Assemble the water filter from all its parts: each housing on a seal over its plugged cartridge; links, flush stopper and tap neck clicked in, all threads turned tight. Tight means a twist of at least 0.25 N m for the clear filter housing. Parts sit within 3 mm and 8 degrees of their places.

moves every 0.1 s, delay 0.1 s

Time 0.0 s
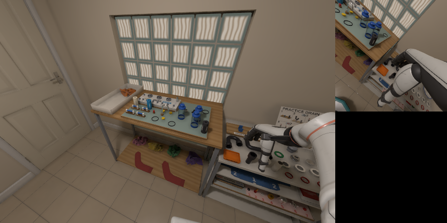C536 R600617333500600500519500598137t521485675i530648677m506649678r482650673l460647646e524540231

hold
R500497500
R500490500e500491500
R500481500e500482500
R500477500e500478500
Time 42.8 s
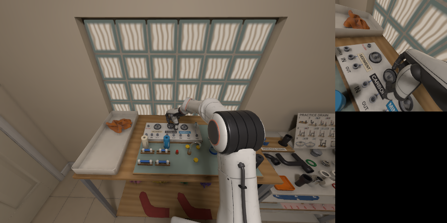C536 R506657419491600497452498588031t523531657i523603658m509563592r486560582l469558574e540553300

R501514498
R501514498
R501515498
hold
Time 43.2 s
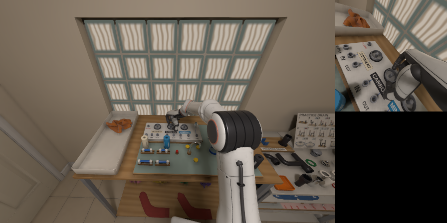C536 R506660420490599496452498588031t523531656i523602657m509563592r486560582l469558574e540555302

R501510497
Rt499504501i500495500
hold
R501509498t500503501i501496500
R501504498t500501500i500499500
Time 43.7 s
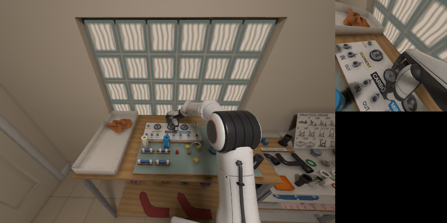C536 R506661420490599496452498588031t523531656i523602657m509563592r486560582l469558574e540555302

R501498498t500500501i500501501
R500494498t497500501i499502503
R500492498t498498505i499502505
R501493498t497496507i499503507m500499502r500499502l500499502
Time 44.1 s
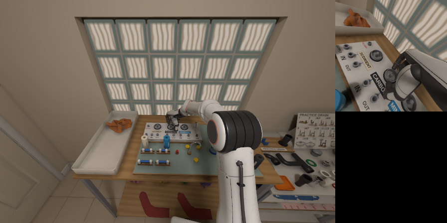C536 R506659419490599496452499588032t522531657i523604659m509563592r486560582l469558574e540554301

Rt499497505m500499507r500500504
Rt500499503m500499510r500499506l501498508
Rm500500509r500499506
R501498499t501500499m500500506r500500505l500500505
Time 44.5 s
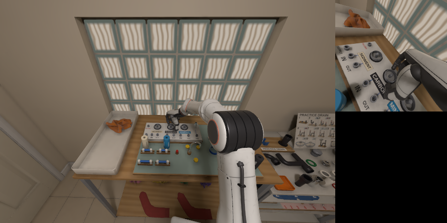C536 R506658419490599496452499588036t521528663i522607665m509562598r486559585l469557577e540554301

R500492499t501499500r500500503l500500503
R500483499501500500500m500500502r500500503
R500475499t500499501
R501473499m500500501r500499502l501499501
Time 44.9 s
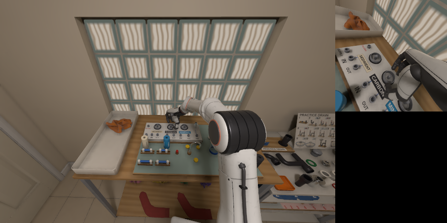C536 R506654419490599496452499588036t522527663i522607665m509562604r486559591l469556583e540553299

R501479500
R501487499r500499501
R501494499r500499501
hold
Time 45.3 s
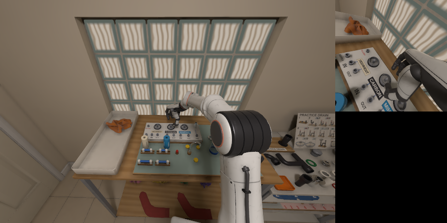C536 R506646419491599496452499588037t522527664i522607665m509562605r486558593l470555584e540551297

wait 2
Rt500499501i500501502m500500501
Rt501491507i501511509m499501517
Rt504477512i504527513m498513545
Rt498467511i509535510m498553566
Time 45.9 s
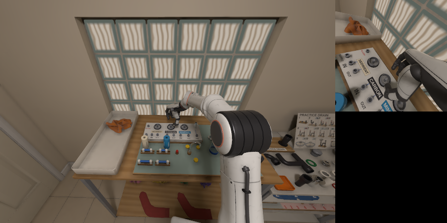C536 R506646419491599496452499588040t522525666i522610668m509562609r486557594l470555584e540551297

Rt497468505i509524504m501582554
Rt498480500i508509500m502562528
Rt500491498i504505498m502536503
Rm501515499
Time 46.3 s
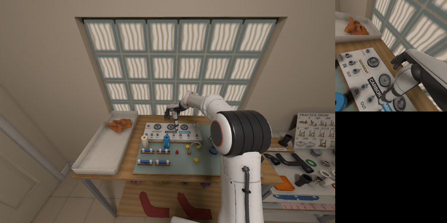C536 R506646419491599496452499588132t521487676i531644679m508634679r486557594l470555584e540551297

hold
hold
hold
hold
hold
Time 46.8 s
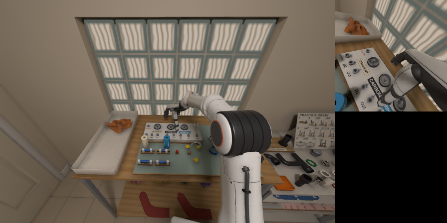C536 R506646419491599496452499588137t521484675i533648677m509649678r486557594l470555584e540551297

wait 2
R505488496t500505502i500495502m500495500
R511477492t500508502i500493502
R522475486500504500500i500493501
R530482480500507499500t500505500i500495500m500495500
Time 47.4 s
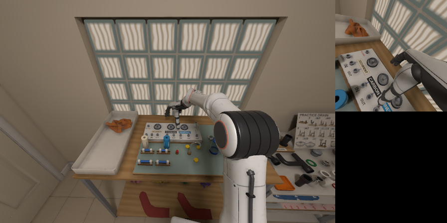C536 R509640417491600497453498588134t521489677i533643678m509645678r486557594l470555584e541549294

R535484477500508499500i500497500m500495500
R536484476500508499500i500496500m500495500
R537484477499508499500i500496500m500495500
R537484476499507499500t500503500i500496500m500495500
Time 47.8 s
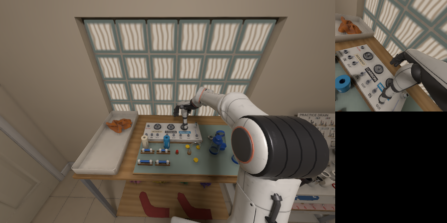C536 R524633408491600499464498593124t521494678i533637678m509639678r486557594l470555584e544543282

R537485476499507498500t500503499i500496500m500495500
R537485476499507498500t500504500i500496500m500495500
R536485477499507498500t500504500i500496500m500495500
R537486477499508498500t500504500i500496500m500495500
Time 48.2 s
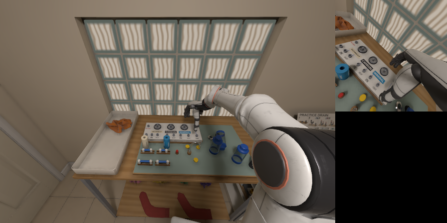C536 R540627398492600500475498597114t521497677i533632678m509633678r486557594l470555584e546539269

R537488476499508499500t500504500i500496500m500495500
R537490476499507499500t500506500i500496500m500495500
R536491477500507498500t500504500i500496500m500496500
R536492477500507498500t500506500i501496500m500495500
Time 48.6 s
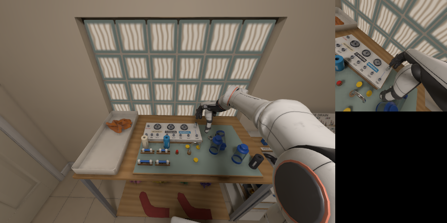C536 R556622388493600501486498599103t521503677i533627678m509627678r486557594l470555584e546537259

R537494476499507498500t500503500i501496500m500496500
R537495477498508498500t500506500i500496500m500495500
R537497477499508499500t500503500i500496500m500496500
R536499477499507499500t500506500i500496500m500495500
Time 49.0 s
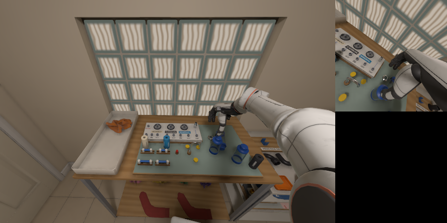C536 R570620379495600501497498600094t521508677i534623678m509622678r486557594l470555584e544536251

R536500477499507498500t500503500i500495500m500496500
R537501477499507498500t500506500i500495500m500495500
R537502477499508498500t500504500i500495500m500496500
R537503477499508498500t500506500i500495500m500495500
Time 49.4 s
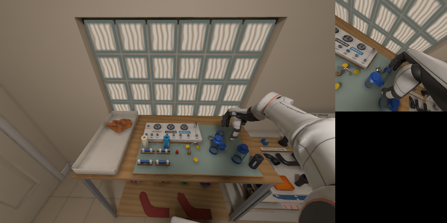C536 R586620370496600502507498600083t521513677i534617678m509617678r486557594l470555584e542536246

R537505477498507498500i500495500m500496500
R537506477498507498500t500504500i500495500m500495500
R536506477499508498500t500504500i500495500m500496500
R536506477499508498500t500504500i500495500m500495500
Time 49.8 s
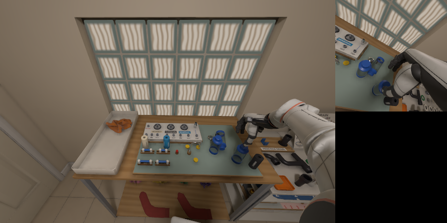C536 R604622358498600501520499598071t521519677i534611678m509610678r486557594l470555584e541536245

R536506477499508498500t500504500i500496500m500496500
R536508478499508498500t500504500i500495500m500495500
R534517479499507499500t500504500
R529526482499506499500t500505500
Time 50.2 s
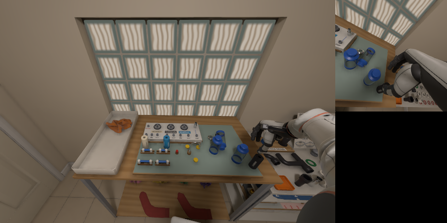C536 R620625349500600501532499595060t521524677i534605678m509605678r486557594l470555584e541536246

R518528488t500505500
R507524495t500508499i500496499m500496499r500500499l500501499
R501514499500501498500t500502500i500500499m501500500r499500500l500501500
R499505499500501499500i500501500m500501500
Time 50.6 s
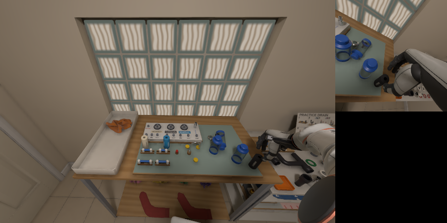C536 R627636344500600501536500593050t522531676i534602678m509602678r486557593l470555584e545536250

Rr500500501l500500501
Rm500501500
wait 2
R500500501
R499500501
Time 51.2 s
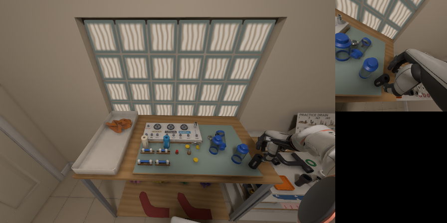C536 R627637344500600501536499593053t521530677i534604678m509604678r486557594l469556585e545536250

hold
hold
hold
R500506499i500499500m500499500
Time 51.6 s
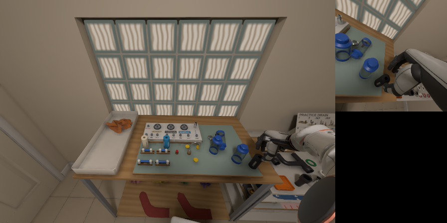C536 R627637345500600501536499593053t521530677i534604678m509604678r486557594l469556585e545536250

R500513499t500502500i500497500m500497500
R500517499t500505499i500498500m500498500r500500499
R499516499t500503500i500498500m500498500r499500500
R499514499t500503500r500500499
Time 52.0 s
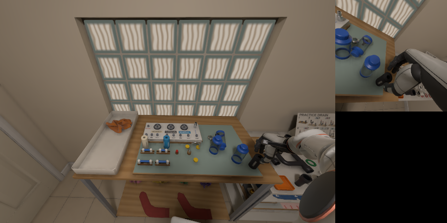C536 R627643345500600501536499593048t521533676i534602678m509601678r486557594l469556585e547536251

R500511499t500506499i500496499m500497499r500500498l501500498
R500506499t500501500i500499500m500499500r501500500l501500500
Rt500499500i500499500r500500501
R499499500
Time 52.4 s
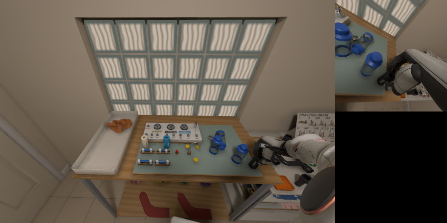C536 R627647344500600501536499593042t521536676i534599678m509600677r486557593l470556584e548537253

Rt500501500i500498500m500498500
Rt500504500i500496500m500495500
Ri500496500
Rt500504500i500496500m500495500
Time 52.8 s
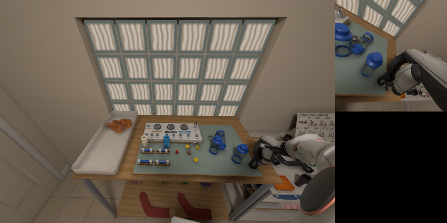C536 R626647345500600501536499593039t522537676i534597678m509597678r486557594l470556585e548537252

Rt500504500i500496500m500495500
Rt500499500i500499500m499500500
Rt500505499i499499499m500499499r500500499l500500499
Rt501511497i499496499m500496498r500500496l500500496
Rt501515496i499494498m500493497l501500496
Rr500500496l501501496
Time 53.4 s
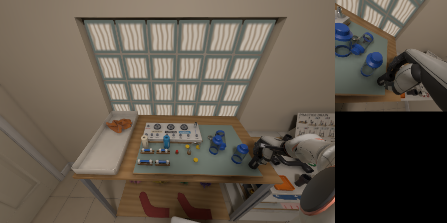C536 R626647345500600501536499593035t522539676i533595678m509594678r486557593l470556583e548537252

Ri499493498m500493498r500500496l501501496
Rr500500496
Ri499493499r500501496l500501497
R500497500r500501496l500501497
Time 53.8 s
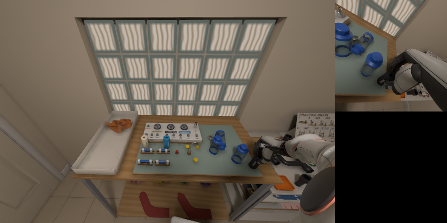C536 R626647345500600501536499593033t522540676i533595677m509594677r486557588l470557579e548537252

R500487500
R500474500r500501496l500501497
R500460500
R500451500
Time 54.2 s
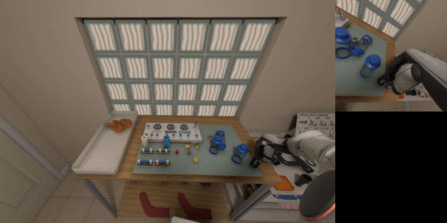C536 R626641345501600501536499593033t522540676i533594678m509594678r486558583l470558575e546536251

R500447500r499502498l500501498
R499446501
R493447505
R485453510499499501500r500502499
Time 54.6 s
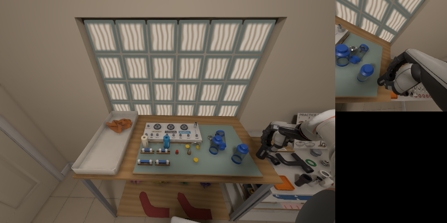C536 R626619345501600501537499593033t522540676i533594678m509594678r486560580l469559572e541536246

R472467517499496501500
R461480524500493500500
R456492527500493500500
R455498527500494501500
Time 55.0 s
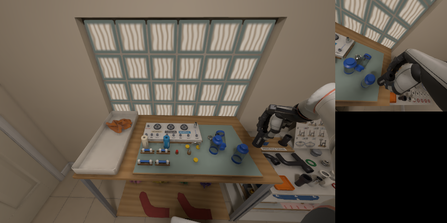C536 R615604352501600500532500595033t522540676i533594678m509594678r486561579l469559572e539537243

R455502528501494501500
R455502528501494501500
R454502527501494501500
R454503527501494501500
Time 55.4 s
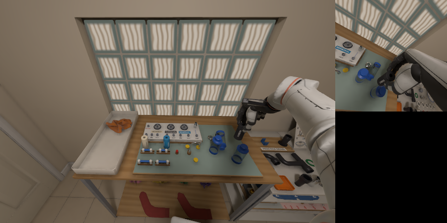C536 R596604364501600500523500597033t522540676i533594678m509594678r486561579l469559572e540537242

R455503527501495501500
R454504528501494501500
R455506527501494501500
R456507527501494501500
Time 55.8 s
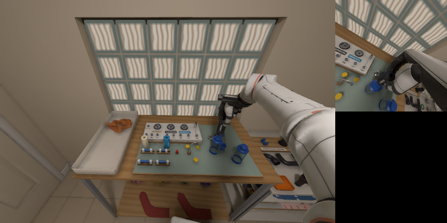C536 R575606376501600500515500599033t522540676i533594678m509594678r486561579l469559572e542536245

R456507527501494501500
R456508526501495501500
R455509526502495501500
R456510527502494501500
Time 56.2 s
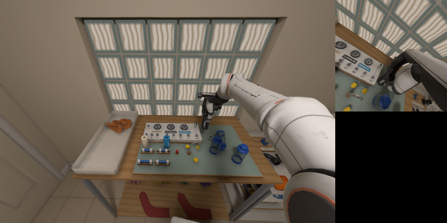C536 R556609388501600500507500600033t522540676i533594678m509594678r486561579l469559572e544536253

R456511527501494501500
R457512526501494501500
R457512526501494501500
R457512526501495501500
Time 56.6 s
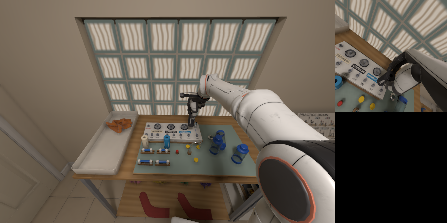C536 R539613399501600500499500600033t522540676i533594678m509594678r486561579l469559572e543538264

R456512526501495501500
R457513526502494501500
R459516525502494501500
R464518522501495501500
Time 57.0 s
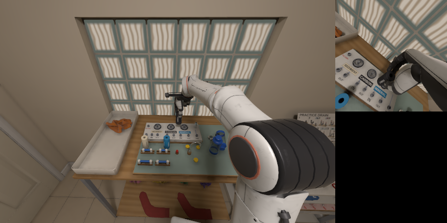C536 R517619412501600500489500599033t522540676i533594678m509594678r486561579l469559572e540541278

R477520514
R491520506
R499512500
R501504499
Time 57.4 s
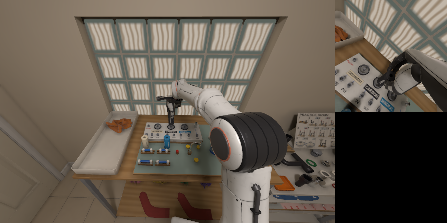C536 R506627418502600500485500599033t522540676i533594678m509594678r486561579l469559572e536546287

hold
R502499499501500501500
hold
hold
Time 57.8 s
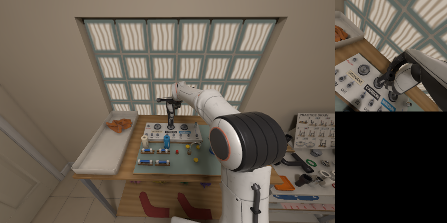C536 R505630419501600501485499599033t522540676i533594678m509594678r486561579l469559572e536545287

hold
hold
R502498498
hold
hold
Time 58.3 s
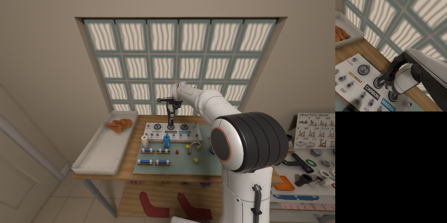C536 R506629419500600502485498599033t522540676i533594678m509594678r486561579l469559572e536545286

hold
R502502499
R502506498501500501500
R502509498
R501509498
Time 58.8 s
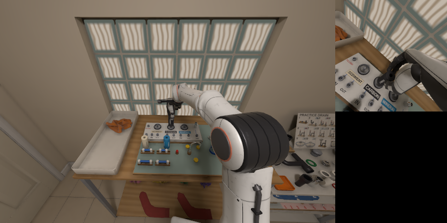C536 R506632419499600502485498599033t522540676i533594678m509594678r486561579l469559572e536545286

R501508499
R501509499
R501508498501500500500
R501508498
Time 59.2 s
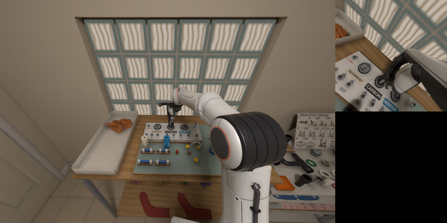C536 R506636419499600503485497599033t522540676i533594678m509594678r486561579l469559572e536546287

hold
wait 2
R500500499t500509498i500495498m499495498
Rt500503500i500498500m500498500
R501499499t500499500i500501500m500501500
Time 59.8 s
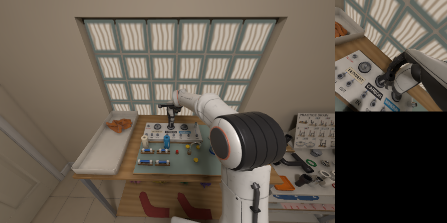C536 R506638419499600503485497599033t522540676i534594678m509594678r486561579l469559572e536546287

Rt500499500i500502500
R501499498t500498500i500502500m500502500
R501498498t500498500i500503500m500503500
Rt500497500i499503500m500504500
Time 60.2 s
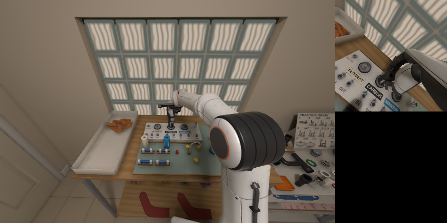C536 R506638419499600503485497599038t521537676i534597678m509596678r486561579l469559572e536546287

Rr500499501l500499501
Rt500498500i500502500m500502500r500498506l501498505
Rt500498500r500498505l501496506
R501496499r500498509l501498508
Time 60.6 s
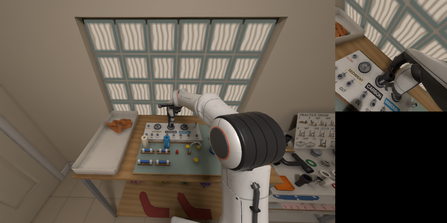C536 R506638419499600503485497599044t521535676i533600678m509600678r486559583l469558575e536546287

R500485498r500499506l500499504
R498473496t500499500m500501500r499500505l501500503
R488465488r500500503l501500502
R477466479499500500500t500498500i500501500m500501500r500500503l501500502
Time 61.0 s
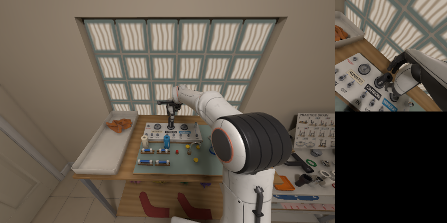C536 R505630418499600504485496599046t521533676i534600678m509600678r486558590l470556581e536545285

R467481469m500501500l500500503
R462499464i500501500m500501500r500499502
R460510462498499499500i500501500l500500502
R460511462t500498501i500501500m500501500
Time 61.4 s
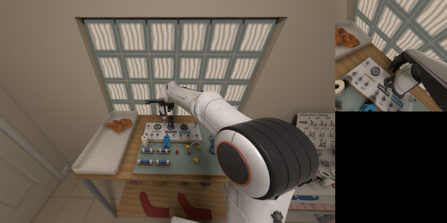C536 R490625404500600503485497599048t521532676i534601678m509601678r486558593l469556584e535541276

R461511463i500501500
R460511462i500501500m500501500
R461511463498500500500i500501500m500501500
R463512465
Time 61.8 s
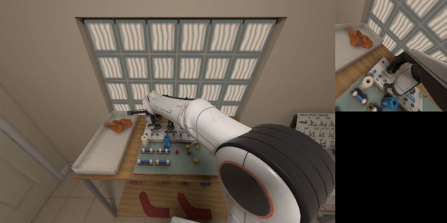C536 R472630389500600502485498599051t521530677i534602678m509602678r486557593l469556584e533540269

R474515475
R486516486
R496510494
R500503498
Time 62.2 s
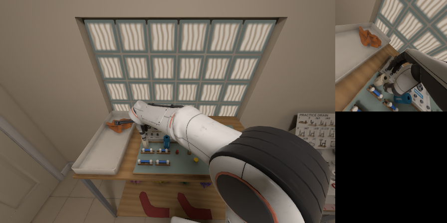C536 R462636380501600501485499599052t521530677i534603678m509603678r486557593l469556584e530539268

hold
hold
R501506500
R500512501499500500500t500502500
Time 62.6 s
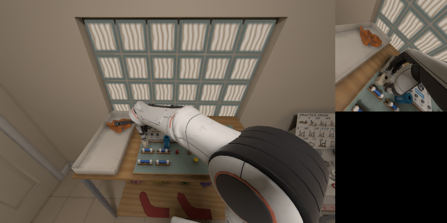C536 R462637380500600501485499599052t521530677i534603678m509603678r486557593l469556584e530540268

R501516501i500498500m500498500
R501515500t500503500i500497500m500497500
R501513499t500504499i500498500m500498500
R501510499t501509498i500497499m500496499r500500497l501500498
